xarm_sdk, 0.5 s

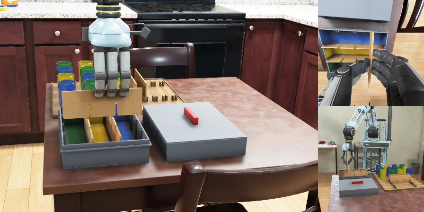R 787 -112 937, 4 -6 -100, 39 -92 7, 0, tips 0 -12 175, 30 10 178, 0 10 178, -30 10 178. Camera 1056 -1082 1247, -14 93 -33, 99 16 3
arm.set_servo_cartesian([787.0, -112.2, 937.3, 175.8, -0.4, 23.3])
arm.set_gripper_position(0)
arm.move_thumb(0.0, -12.0, 175.1)
arm.move_index(30.3, 10.5, 177.7)
arm.move_middle(0.0, 10.0, 178.0)
arm.move_ring(-30.3, 10.1, 177.6)

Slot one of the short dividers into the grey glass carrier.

arm.set_servo_cartesian([786.3, -119.3, 920.4, 175.8, -0.4, 23.3])
arm.move_thumb(0.0, 0.5, 169.3)
arm.move_index(30.3, 4.9, 175.2)
arm.move_middle(0.0, 2.9, 175.2)
arm.move_ring(-30.3, 3.4, 174.9)
